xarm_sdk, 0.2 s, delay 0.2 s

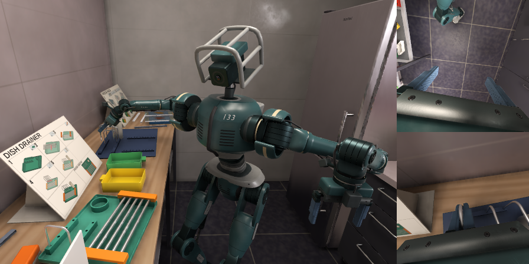R 208 -736 141, 50 -51 -70, -69 -72 3, 5. L 197 460 172, 0 0 -100, -57 82 0, 110. Base. Camera 818 452 604, -74 -57 -35, -62 79 3
right.set_servo_cartesian([207.9, -735.8, 140.6, 177.5, -45.1, -42.0])
right.set_gripper_position(38)
left.set_servo_cartesian([196.6, 459.7, 172.0, -179.8, -0.2, -145.2])
left.set_gripper_position(850)
base.move(0.0, 0.0, 0.0)

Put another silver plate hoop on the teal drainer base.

right.set_servo_cartesian([261.2, -671.1, 190.6, 178.0, -44.9, -44.3])
right.set_gripper_position(0)
left.set_servo_cartesian([196.7, 459.7, 172.0, -179.8, -0.2, -145.2])
base.move(-0.1, 0.0, 0.0)
